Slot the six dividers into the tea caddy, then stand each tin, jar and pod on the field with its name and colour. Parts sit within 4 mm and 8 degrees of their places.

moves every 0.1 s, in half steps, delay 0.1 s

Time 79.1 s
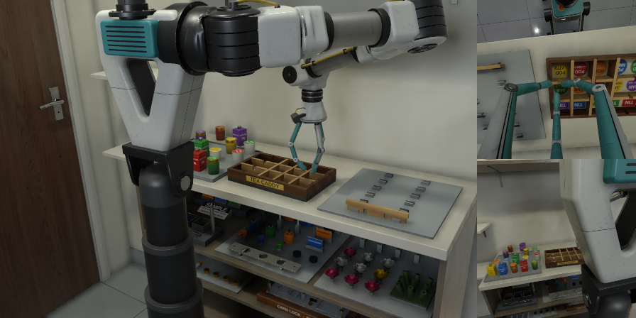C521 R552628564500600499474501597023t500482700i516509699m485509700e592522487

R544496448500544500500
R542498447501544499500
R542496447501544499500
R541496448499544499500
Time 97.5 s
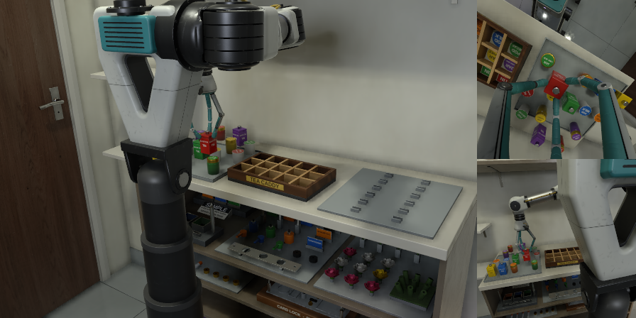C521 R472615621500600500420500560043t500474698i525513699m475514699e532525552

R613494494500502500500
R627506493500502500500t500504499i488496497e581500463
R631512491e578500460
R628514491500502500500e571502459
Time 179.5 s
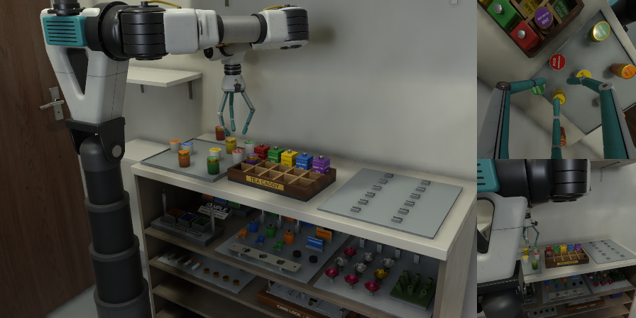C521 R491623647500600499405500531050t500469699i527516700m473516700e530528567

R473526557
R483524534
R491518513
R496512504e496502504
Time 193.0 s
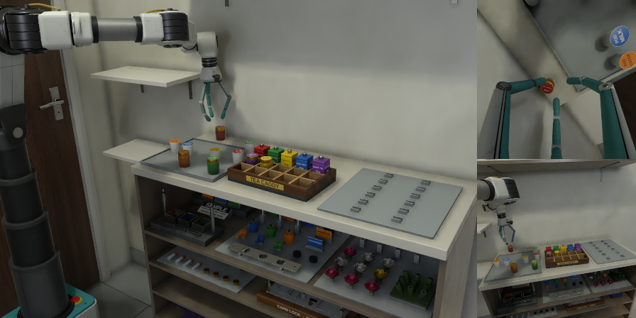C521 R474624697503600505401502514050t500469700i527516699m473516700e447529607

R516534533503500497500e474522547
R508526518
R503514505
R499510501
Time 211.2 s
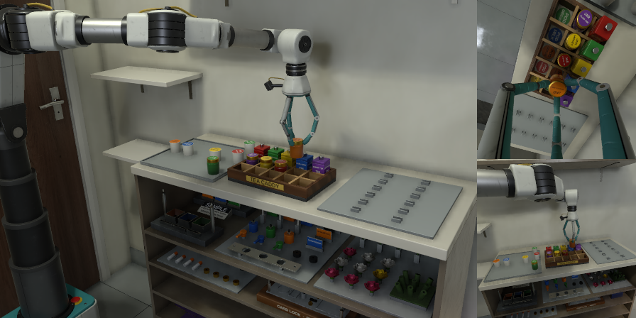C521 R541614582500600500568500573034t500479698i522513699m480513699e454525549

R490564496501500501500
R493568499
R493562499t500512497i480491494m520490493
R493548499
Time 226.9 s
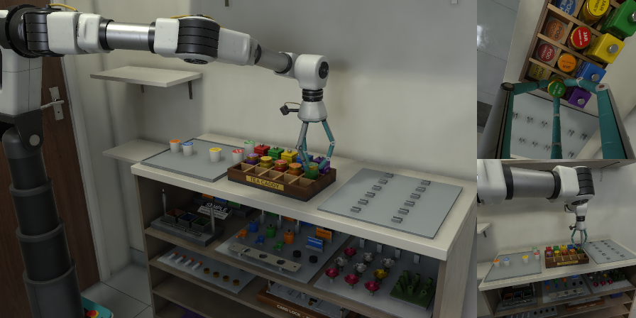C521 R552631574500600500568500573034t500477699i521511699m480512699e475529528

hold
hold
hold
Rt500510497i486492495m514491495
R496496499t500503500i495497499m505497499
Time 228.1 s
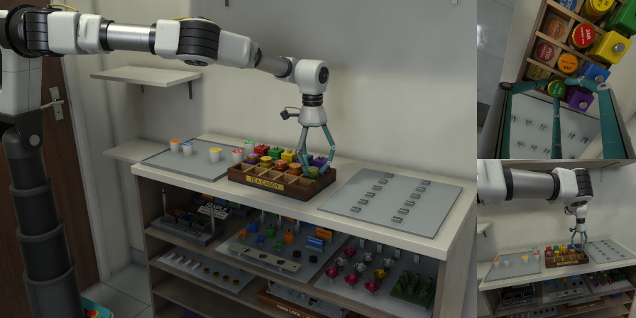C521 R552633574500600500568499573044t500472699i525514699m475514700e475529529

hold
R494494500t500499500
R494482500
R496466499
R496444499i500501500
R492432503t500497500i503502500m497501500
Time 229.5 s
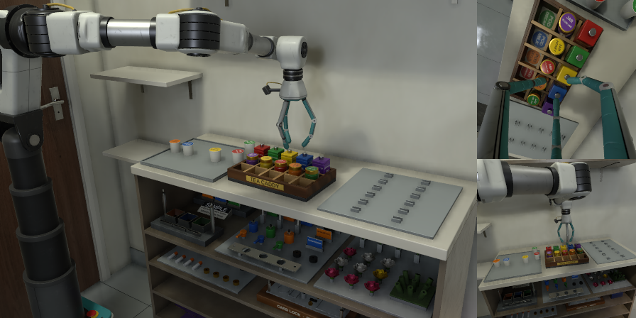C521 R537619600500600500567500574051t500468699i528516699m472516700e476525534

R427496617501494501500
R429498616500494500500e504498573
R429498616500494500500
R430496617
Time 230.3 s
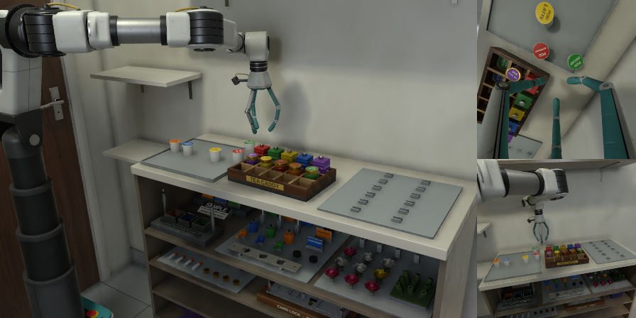C521 R513619642500600500562500578051t500468699i528516699m472516700e476526561

R457534566500498500500
R474548538
R488548513
R495538503
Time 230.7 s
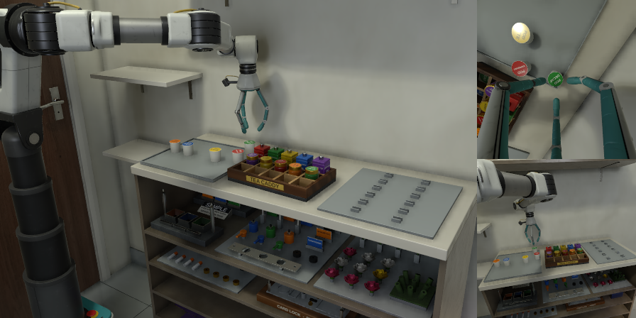C521 R506626654500600500561500579051t500468699i528516699m472516700e474529570

R499524499
R497514497
hold
hold
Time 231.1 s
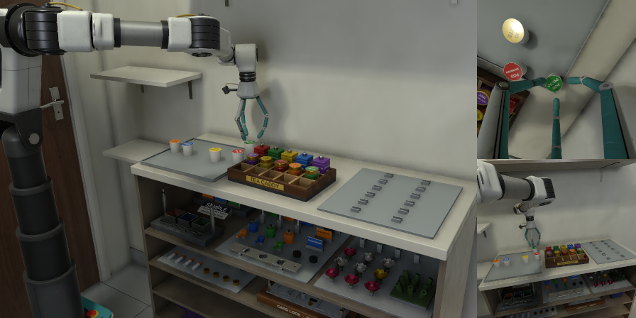C521 R506631654500600500561500579051t500468699i528516699m472516700e473531571

hold
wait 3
R495508493
R494518489
R494526489
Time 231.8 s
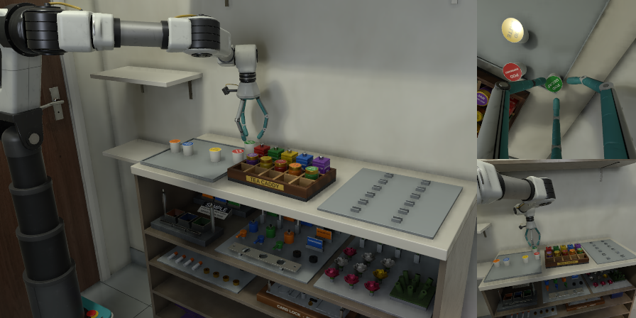C521 R506632653500600500561500579051t500468699i528516699m472516700e474532570

R495522493t500502500i498499500m503499500
R496516496t500504500i496498500m505498500
Rt500504500i496498500m505497500
R496502499t500504500i496498500m504497500
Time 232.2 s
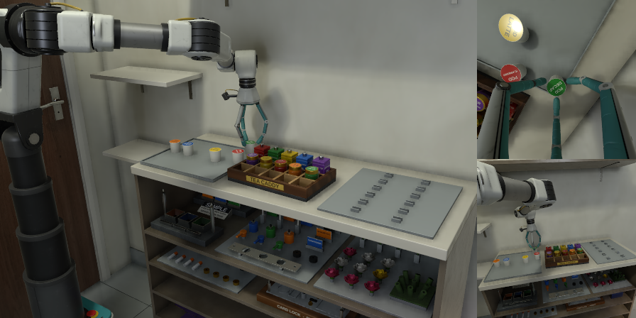C521 R506636652500600500561500579045t500471699i525515699m476514700e473533570

Rt500504500i496498500m503498500
R497498500t500504500
Rt500503499i496497498m505497498
hold
Ri496498499
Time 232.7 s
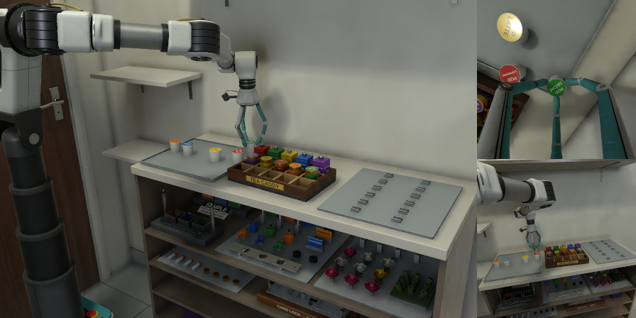C521 R506636652500600500561500579039t500473699i523513699m478513699e473533570

hold
hold
hold
R499498499
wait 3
R497484497
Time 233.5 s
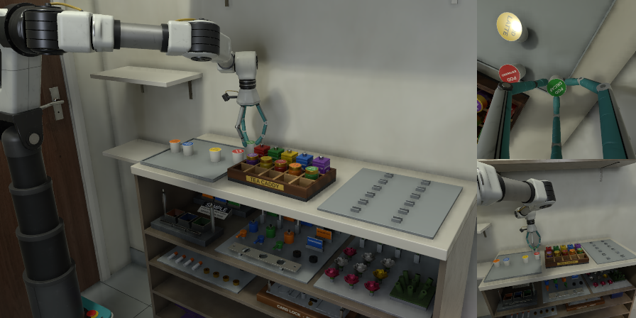C521 R506636652500600500561500579039t500473699i523513699m478513699e473533570

R497468497
R495448493
R493436483
R492432458
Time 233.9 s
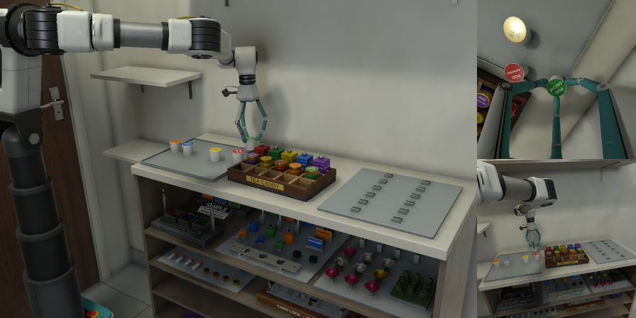C521 R506629651500600501561499579039t500473699i523513699m478513699e474530567

R489436428
R486442402
R484450386
R483452381499502501500
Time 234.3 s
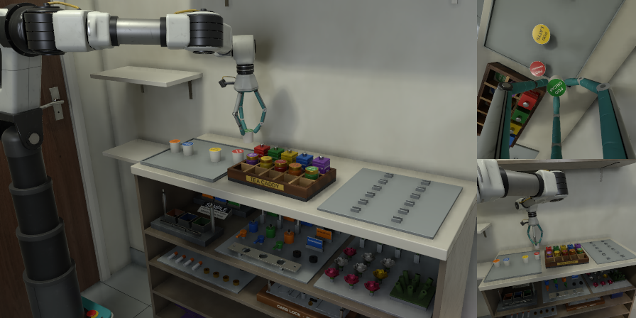C521 R504619636501600501561499579039t500473699i523513699m478513699e477526549

R482456379
R481456381
R482456382
R484460386
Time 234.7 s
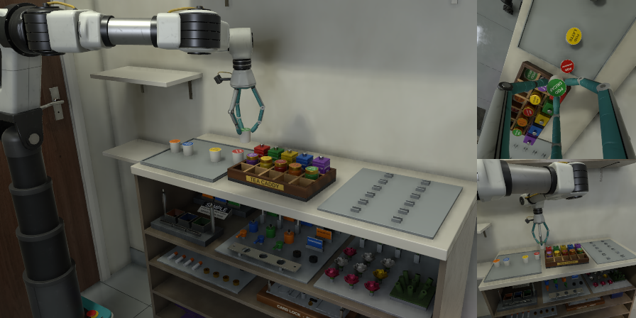C521 R501612615500600501562499578039t500473699i523513699m478513699e475524527

R484472395
R485492417
R488512441
R493522469
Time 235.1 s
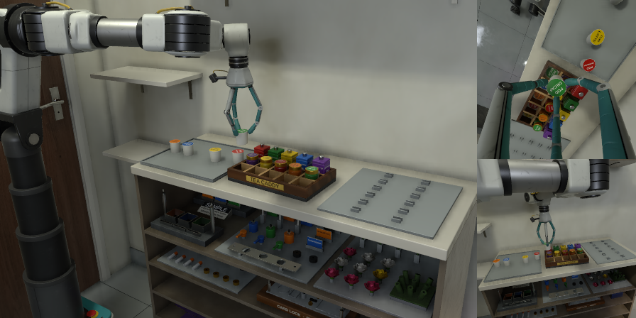C521 R499610599500600500562500578039t500473699i523513699m478513699e470523512

R495524488
R497518497
R499512499
Ri496497499m503498500
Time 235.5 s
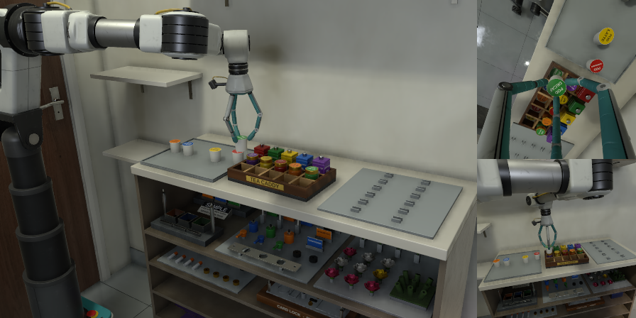C521 R499614597500600500562500578039t500473699i523513699m478513699e470524511

hold
hold
hold
hold
R496510499e499516499
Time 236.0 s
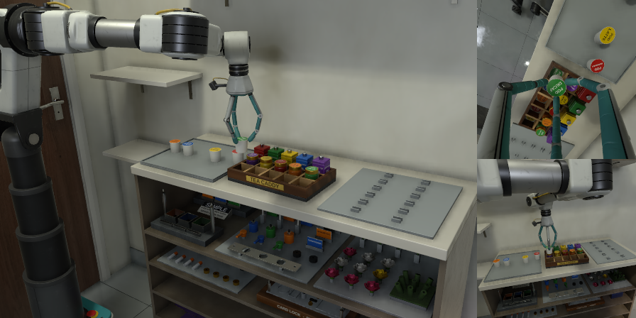C521 R499614597500600500562500578040t500473699i523513699m478513700e470524512

R497526500500500497500e501516501
R496552499
R497566500
R496572499
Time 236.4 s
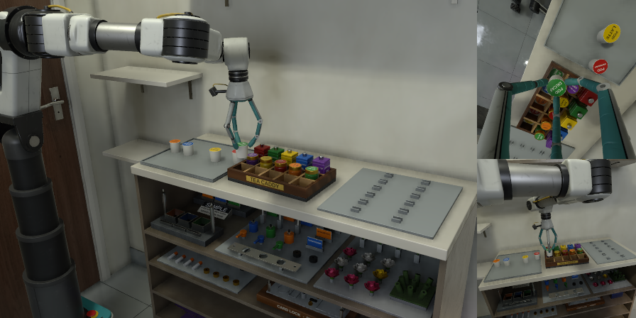C521 R499622597501600500562500578040t500473699i523513699m478513700e470526513

R497564500
R499552499
R499540499
R497528500
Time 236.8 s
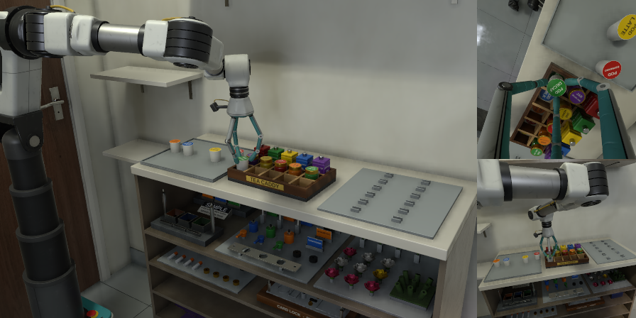C521 R499633597501600500562500578040t500473699i523513699m478513700e471529515

R496518499
R496508499
hold
hold
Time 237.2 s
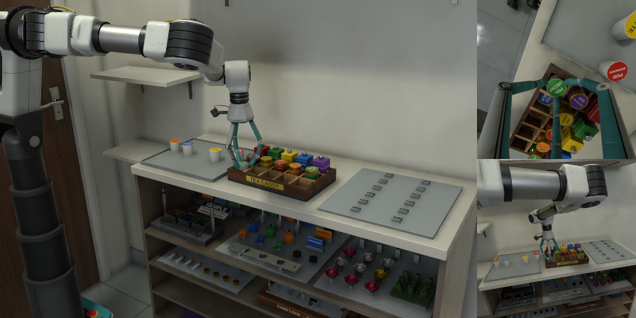C521 R499635597501600500562500578040t500473699i523513699m478513700e471529516

Rt500502500i497499499m503498499
Rt500501500i499500500m501499500
Rt500499500i501500500m499500500
Rt500499500i501500500m499501500
Rt500498500i502501500m498501500
Rt500497500i502501500m498501500
Rt500498500i502501500m497502500
Rm497502500
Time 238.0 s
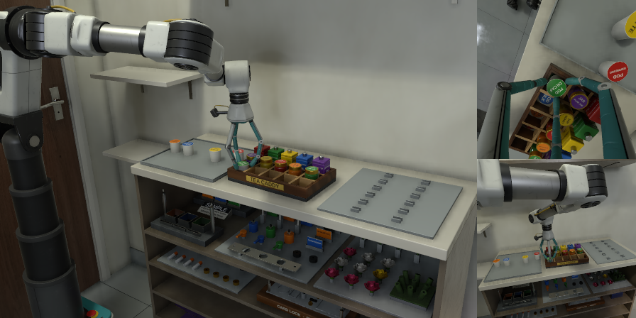C521 R499635597501600500562500578047t500469699i526515699m474515700e471529516

R497494500i501501500
R497484500
R497470500
R492454503
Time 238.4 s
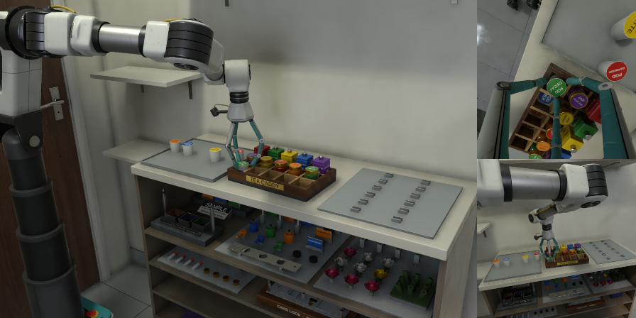C521 R499633597501600500562500578049t500469699i527515699m473516700e471529515

R484444512t500498500i502501500m499501500
R465450536
R445464558i501501500
R427482582
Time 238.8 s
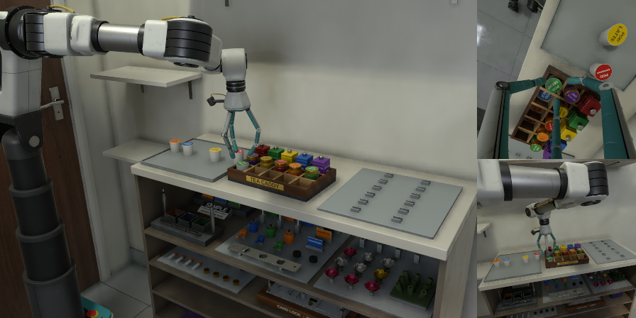C521 R494625603501600500562499578052t500468699i528516699m472516700e472528517

R416492591e520506571
R409500596e519508581
R409500596e516510587
R409502596e514510590
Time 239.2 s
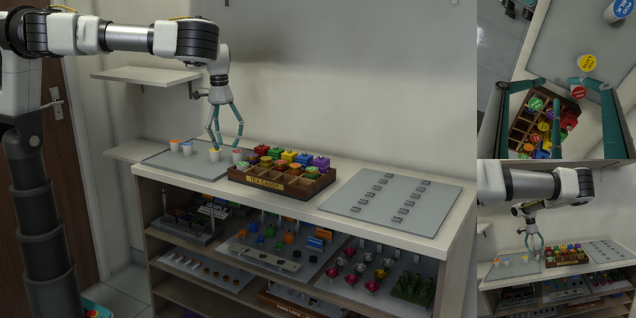C521 R480625619501600500562500578052t500468699i528516699m472516700e475529531

R411502597
R411502597
R411500597
R410502594
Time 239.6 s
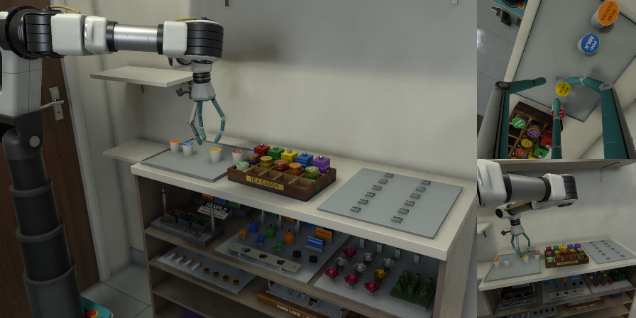C521 R464626637501600499562500578052t500468699i528516699m472516700e476532549

R415504593e490510601
R425510581
R437516567
R456520544
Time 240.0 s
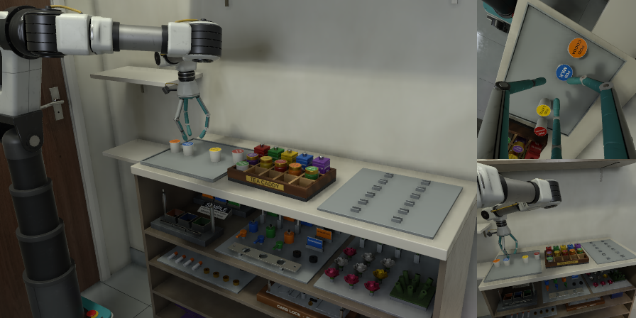C521 R451628652501600499562500578052t500468699i528516699m472516700e474534567

R473520524
R486516509
R495510503
R496504502
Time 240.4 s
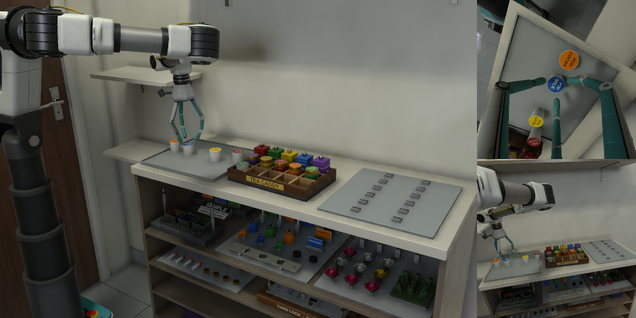C521 R448631656501600500562500578052t500468699i528516699m472516700e473536571

hold
hold
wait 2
R498508496
R500518494501500501500
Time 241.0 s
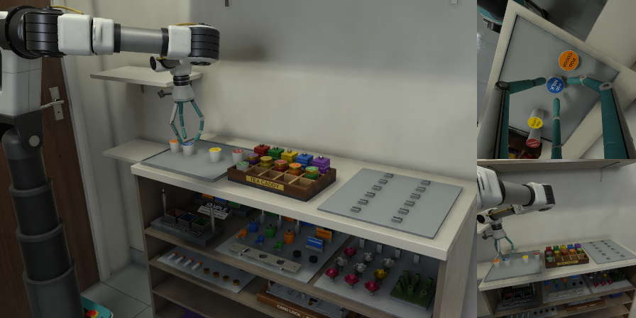C521 R448632656501600500562500578052t500468699i528516699m472516700e473537571

R500522494
R498520496t500502500i498498500m503498499
R497514497t500504500i496497500m505497499
R497508500t500504500
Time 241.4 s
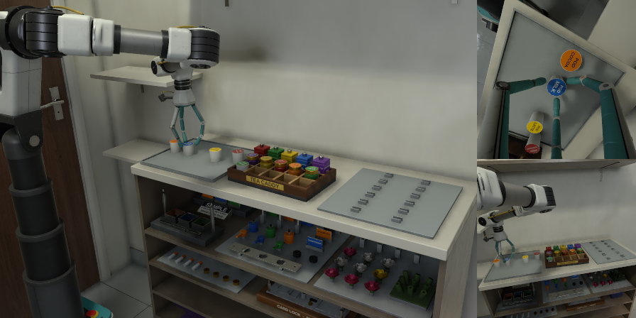C521 R448636655500600500562500578047t500470699i526515699m475515699e473539570

R497502500500500500500t500504500i496498500m504498500
Rt500504500i496498500m503498500
Rt500504500
Ri495498499m504498499
Rt500502499
R497494500m504497499
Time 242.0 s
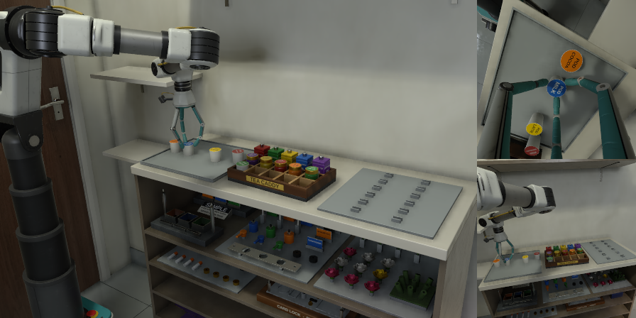C521 R448636655500600500562500578040t500474699i523513700m477513699e473539570

R497484500i496497499
R499468499m504498499
R501448496
R507436490
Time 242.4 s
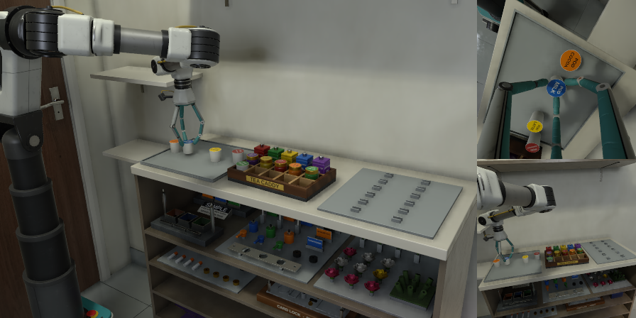C521 R448632655500600500562500578040t500473699i523513700m478513699e473537569

R525438469e513466458
R547446448e516466434
R568458424e516470410
R580468411
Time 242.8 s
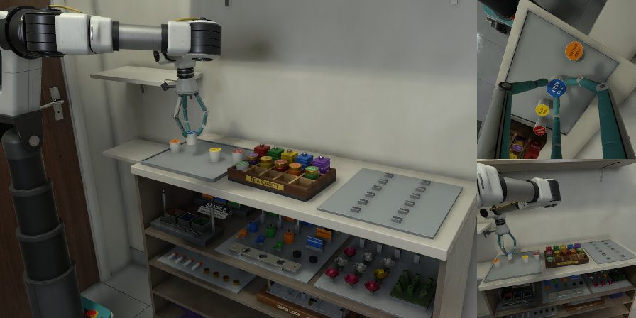C521 R456622647500600501562499578040t500473699i523513700m478513699e476531559

R587476403
R589478403
R588478404
R587478403
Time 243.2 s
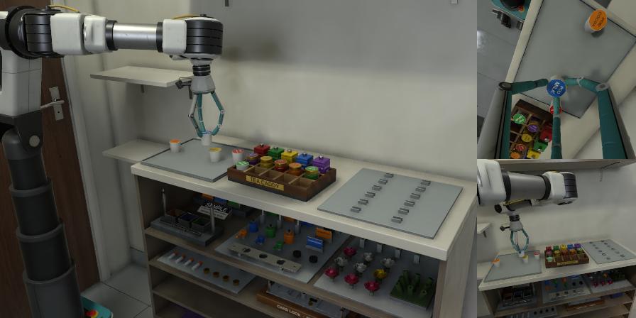C521 R472619630500600501562500578040t500473699i523513700m478513699e476529539

R587478403
R588478404499498499500
R588478404
R585478405
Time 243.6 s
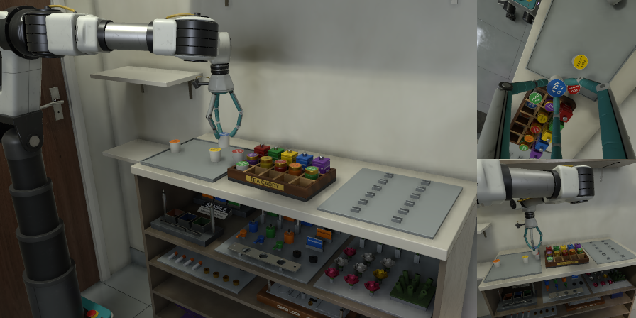C521 R488615613500600500561500579040t500473699i523513700m478513699e473527523

R585478405
R584480406
R575486416
R561492431
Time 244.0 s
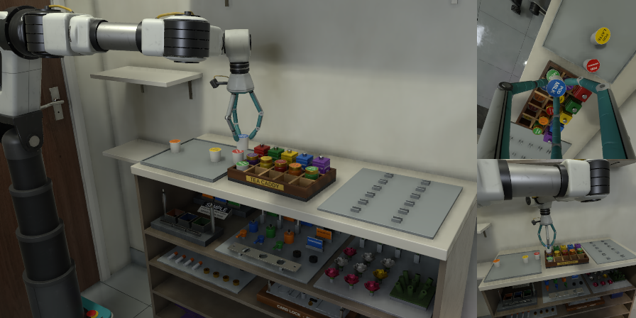C521 R503612596500600500561500579040t500473699i523513700m478513699e470525511

R544500451
R528506469499500499500
R513508482
R504506493
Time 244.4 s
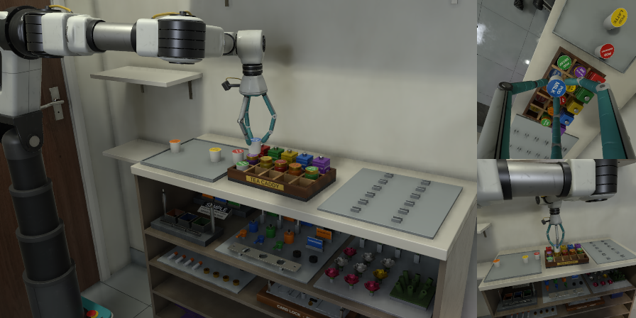C521 R510613589500600500561500579040t500473699i523513700m478513699e468525508

hold
hold
hold
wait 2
R496512499
